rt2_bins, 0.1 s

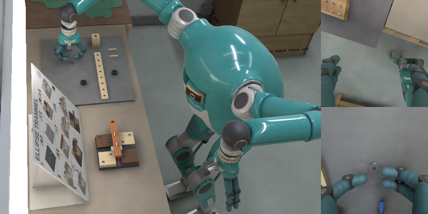R 492 -447 27, 0 0 -100, 96 -28 0, 24, tips 0 -21 130, 12 20 130, -12 20 130. L 353 463 238, 0 0 -100, 0 -100 0, 126, tips 0 75 145, 12 -74 147, -12 -74 147. Base. Camera 929 986 1339, -37 -57 -73, -89 46 9

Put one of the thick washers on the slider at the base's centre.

0 128 128 126 128 128 128 207 128 128 128 128 128 128 128 128 128 128 128 128 128 128 128 0 128 128 128 128 128 128 128 128 128 128 128 128
